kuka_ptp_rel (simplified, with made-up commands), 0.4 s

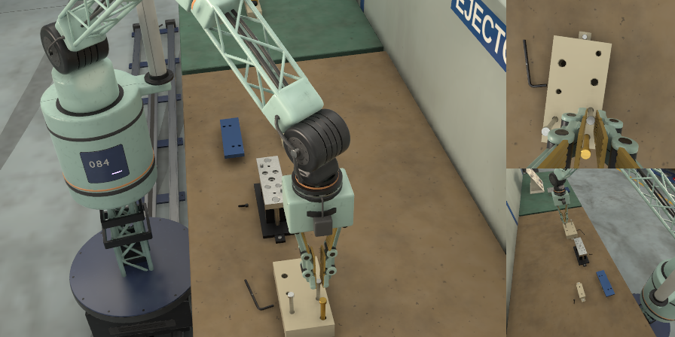R joints -26 50 77 0 53 34, 864 414 974, 0 0 -100, 14 99 0, 12. Torso joints 145. Base. Camera 1678 143 1944, -77 15 -62, 25 97 -7

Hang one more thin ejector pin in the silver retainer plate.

PTP_REL {A1 -0.02, A2 -1.12, A3 -0.48, A4 0.01, A5 1.60, A6 0.01}
GRIP(6.7)
